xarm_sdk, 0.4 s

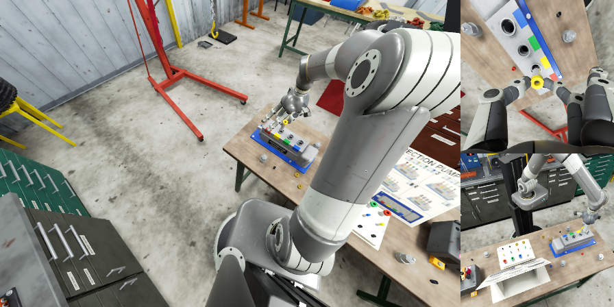R 595 100 217, -1 2 -100, -58 82 2, 20, tips 0 -23 175, 30 106 172, 0 20 177, -30 106 172. Base. Camera 2 180 820, 46 17 -87, 35 -94 0
arm.set_servo_cartesian([594.6, 100.1, 216.5, 178.6, 0.1, -144.7])
arm.set_gripper_position(109)
arm.move_thumb(0.0, -22.9, 175.1)
arm.move_index(30.3, 106.1, 171.6)
arm.move_middle(0.0, 20.0, 177.1)
arm.move_ring(-30.3, 106.1, 171.5)
base.move(0.0, 0.0, 0.0)

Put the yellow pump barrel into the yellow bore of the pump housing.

arm.set_servo_cartesian([595.2, 99.1, 196.6, 178.6, 0.1, -144.7])
arm.set_gripper_position(26)
arm.move_thumb(0.0, -12.4, 171.3)
arm.move_index(30.3, 107.7, 170.8)
arm.move_middle(0.0, 4.4, 170.9)
arm.move_ring(-30.3, 107.7, 170.8)
base.move(0.1, 0.0, 0.0)
